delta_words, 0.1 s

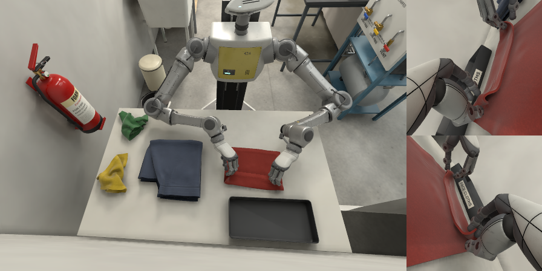R 84 881 301, -3 84 -55, 67 -39 -63, 15, tips 16 37 134, 25 71 136, 7 67 135, -11 68 131. L 303 882 253, -3 84 -54, 76 37 53, 19, tips 16 -35 134, 25 -71 135, 7 -71 135, -11 -71 131. Base. Camera 919, -4 87 49, 100 4 0

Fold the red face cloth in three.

R open 18t498489500i499505499m500506500r500506500 L right 0 open 13t499509500i500497500m500496500r500497501 B500500500
